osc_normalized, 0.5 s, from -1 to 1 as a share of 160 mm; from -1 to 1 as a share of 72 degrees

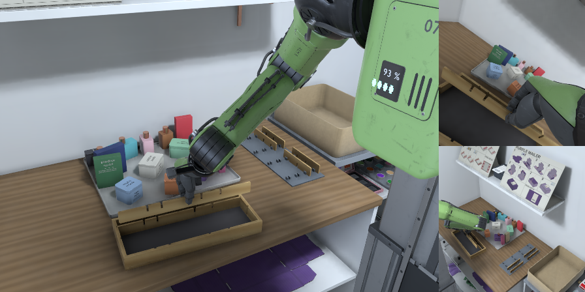R 187 -441 108, -3 -7 -100, -8 -99 7, 0, tips 15 39 125, 21 54 126, 5 54 127, -10 40 66. Base. Camera 494 260 662, -43 -77 -48, -88 48 2

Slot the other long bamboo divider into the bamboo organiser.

[0.001, -0.001, -0.216, 0.000, 0.000, 0.000, 1.00, 0.000, 0.000, 0.000, 0.000, 0.000, 0.000, 0.000, 0.000, 0.000, 0.000, 0.000, 0.000, 0.000, 0.000, 0.000]
